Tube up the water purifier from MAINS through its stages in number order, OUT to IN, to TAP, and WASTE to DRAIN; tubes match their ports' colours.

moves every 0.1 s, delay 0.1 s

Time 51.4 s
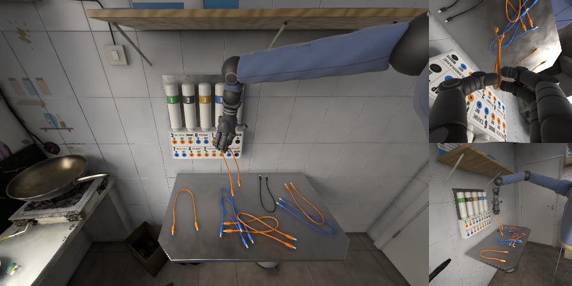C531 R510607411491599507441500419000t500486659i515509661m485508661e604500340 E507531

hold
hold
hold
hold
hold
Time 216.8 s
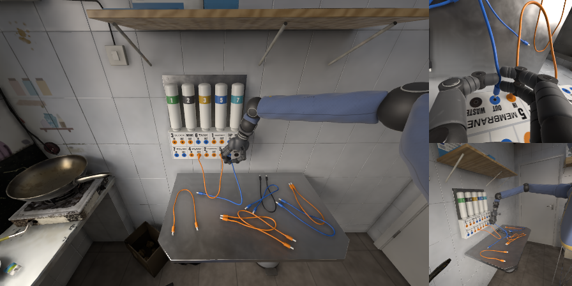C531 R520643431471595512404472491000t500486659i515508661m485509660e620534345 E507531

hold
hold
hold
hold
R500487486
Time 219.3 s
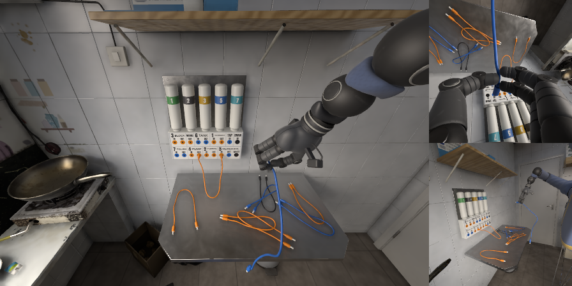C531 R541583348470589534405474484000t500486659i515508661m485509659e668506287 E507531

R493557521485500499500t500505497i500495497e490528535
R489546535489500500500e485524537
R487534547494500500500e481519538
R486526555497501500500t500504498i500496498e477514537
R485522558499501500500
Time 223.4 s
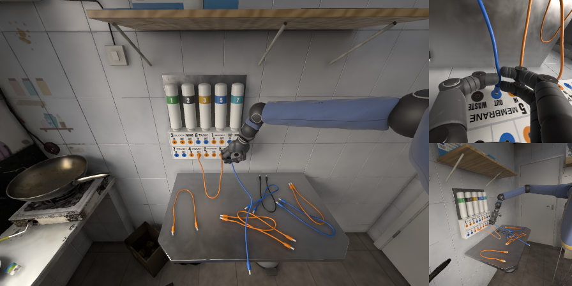C531 R521644435472592528404474488000t500486659i515508661m485509660e626538342 E507531

R498501505e495500503
Re497501502
hold
Ri500496498
Rt500504498
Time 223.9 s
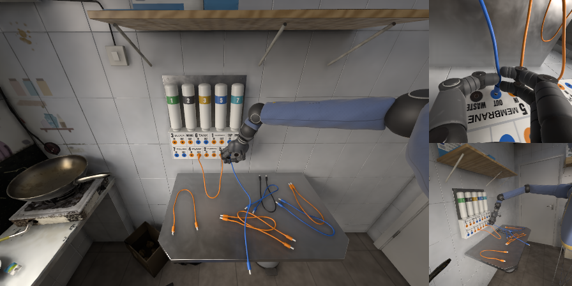C531 R521645436472592528404474488000t500486659i515508661m485509659e625538344 E507531

Rm500498500
Ri500495498
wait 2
R500498503
R500498504
R499499505
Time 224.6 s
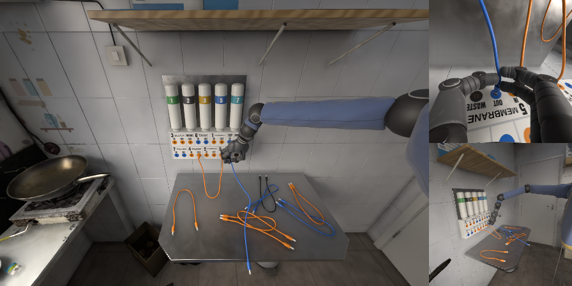C531 R520645436472592528404474488000t500486659i515507661m485509659e625538344 E507531

R499501507m500498500
R499501508t500505497
R499502509
R499502510
R499502511t500504498
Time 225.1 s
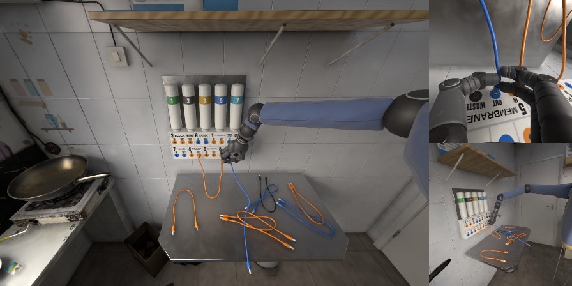C531 R520645437472592528404474488000t500487658i515507661m485508657e624539345 E507531

R500502512
R501502513
R501501513
R501501514
hold
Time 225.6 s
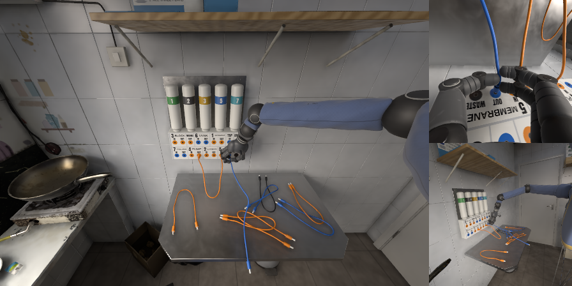C531 R520645439471591529404474488000t500487658i515507661m485508655e624539346 E507531

hold
hold
R499505510
R499505508
R499505506
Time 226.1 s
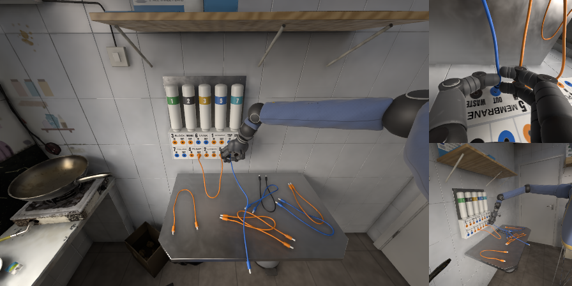C531 R520644439472591529404474488000t500487657i515507660m485508655e624539346 E507531

R499504503
R500501502
R501499502
R501498502
hold
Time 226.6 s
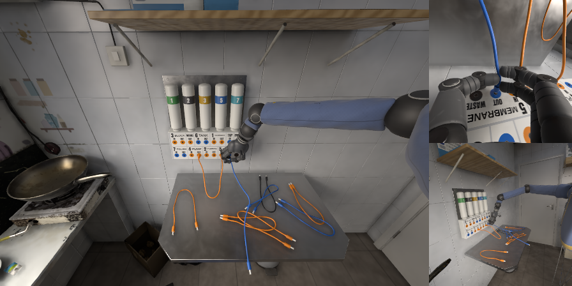C531 R520645437472592528404474488000t500487658i515507661m485508657e625539344 E507531

hold
hold
hold
R500498503
R500497503
hold
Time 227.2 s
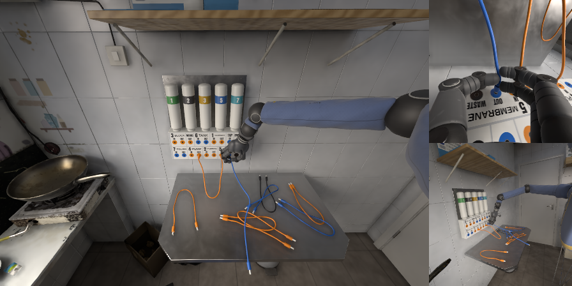C531 R521644436472592528404474488000t500486659i515507661m485509658e625538344 E507531

hold
hold
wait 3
R499499500
R500499498
R500499496e501498499
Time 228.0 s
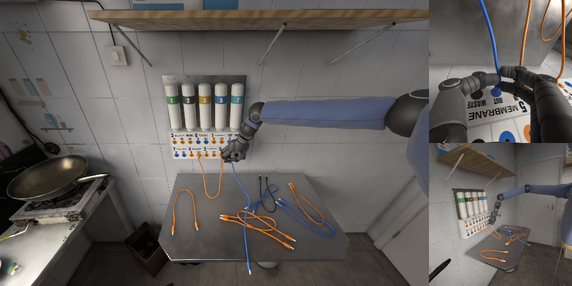C531 R521644436472592528404474488000t500486659i515507661m485509659e625538343 E507531

R499499495
Rt500503498i500497498m500499500
R499498497t500503499
hold
hold
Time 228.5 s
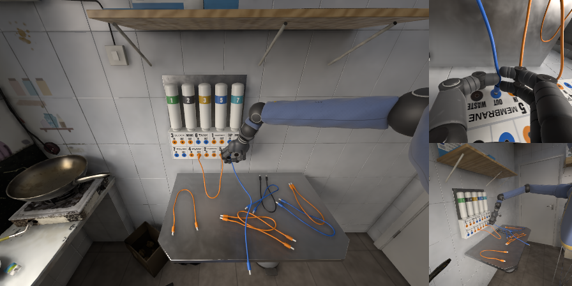C531 R521644435472592528404474488000t500486659i515507661m485509660e626537342 E507531

hold
hold
R499499500
R499499501
R499499501
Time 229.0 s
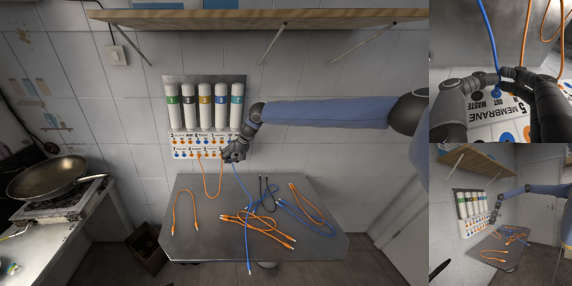C531 R521644435472592528404474488000t500486659i515507661m485509660e626537343 E507531

R498499501
R498500501
R498501502
R499501502
R499501503
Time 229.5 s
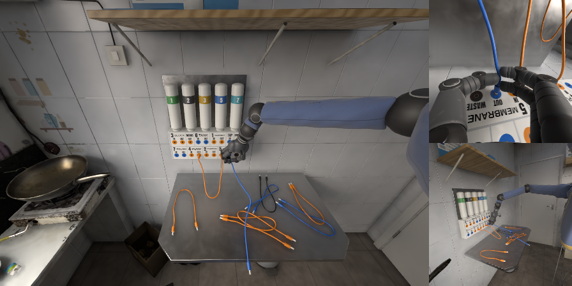C531 R520645436472592528404474488000t500486659i515507661m485509659e625538343 E507531

R499501504t500504498
R499501504i500496498m500498500
hold
Rt500505497
R500500504
hold
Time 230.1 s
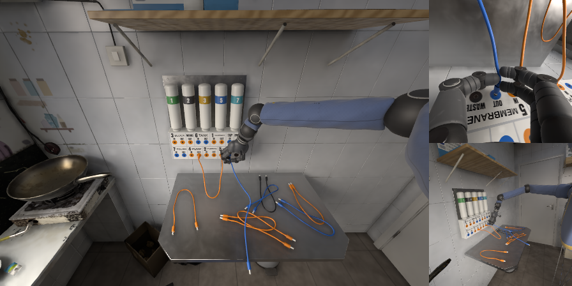C531 R520646436472592528404474488000t500487659i515507661m485509658e625538344 E507531

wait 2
R500499503
R500499502
R500498499
R500497497
R500495495
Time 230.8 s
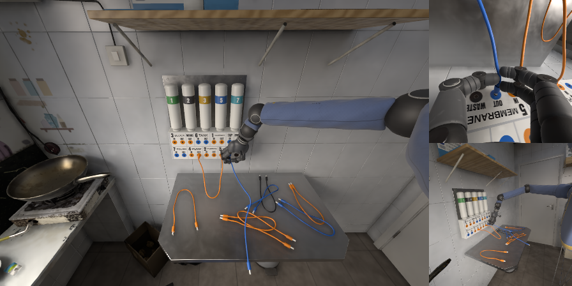C531 R520645436472592528404474488000t500487659i515507661m485509659e625538343 E507531

R500494493t500504498
R500494494t500503498i500497498m500499500
R499495496
hold
hold
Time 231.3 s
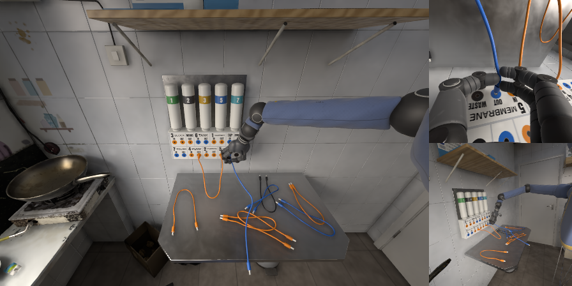C531 R521643433472592528404474488000t500486659i515507661m485509660e627537342 E507531

hold
hold
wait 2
R499499501
hold
R498500501
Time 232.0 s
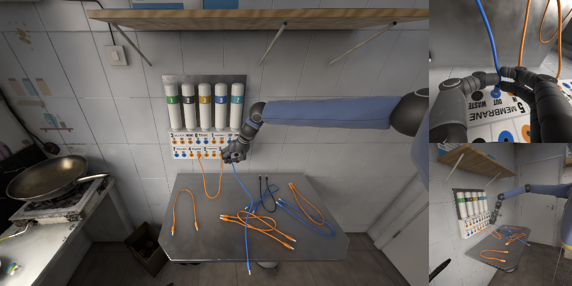C531 R521643434472592528404474488000t500486659i515507661m485509660e626537342 E507531

R498500501
R498500501
hold
hold
R499498499
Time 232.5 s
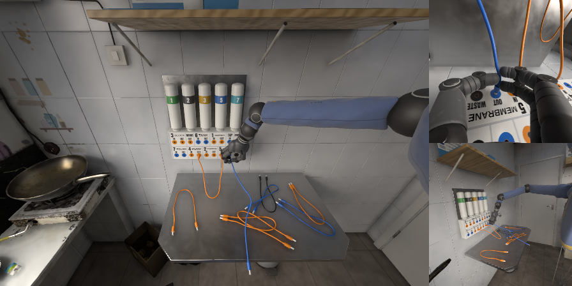C531 R521644435472592528404474488000t500486659i515507661m485509660e626537342 E507531

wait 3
R499498499
R500497499
hold
hold
R499499500
R498499501
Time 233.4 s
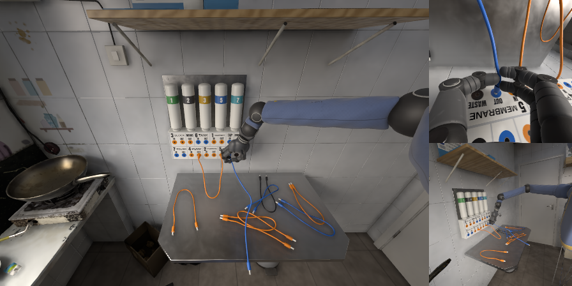C531 R521644435472592528404474488000t500486659i515507661m485509660e626537342 E507531

hold
R499498501
R500499501
R499499501
R499500502
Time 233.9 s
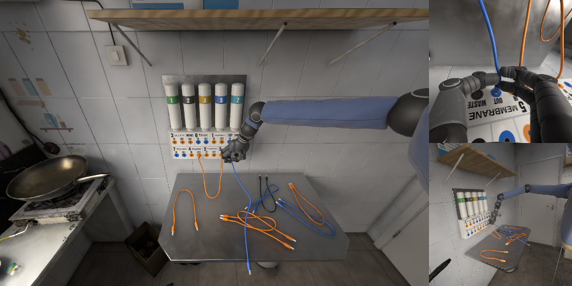C531 R521644436472592528404474488000t500486659i515507661m485509660e626537343 E507531

hold
Rt500504498i500496498m500498499
hold
hold
Rm500497499
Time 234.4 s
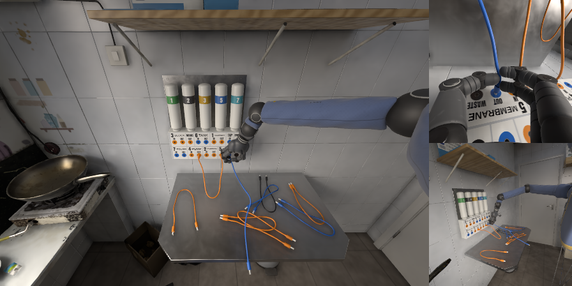C531 R521644436472592528404474488000t500487659i515507661m485509659e625538343 E507531

hold
R500499500
hold
hold
R499499500m500498500
R499500500
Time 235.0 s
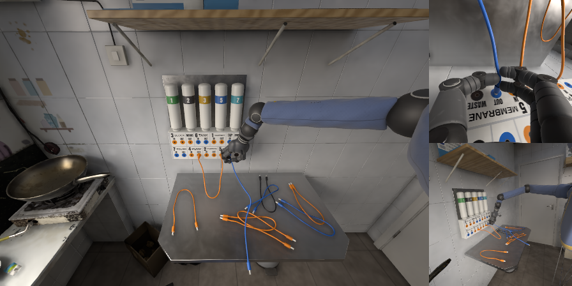C531 R521644435472592528404474488000t500487659i515507661m485509659e626538343 E507531

hold
R499500500
Rm500497499
R499500501
R500500502
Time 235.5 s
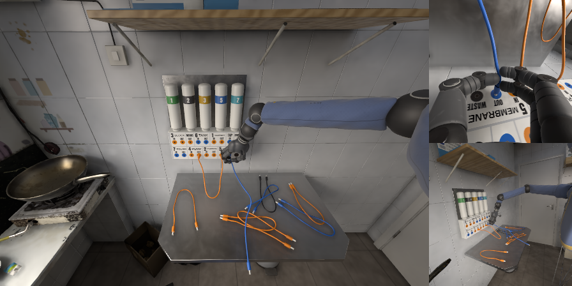C531 R521645435472592528404474488000t500487659i515507661m485509659e625538343 E507531

hold
R500499503
hold
hold
hold
R500499501
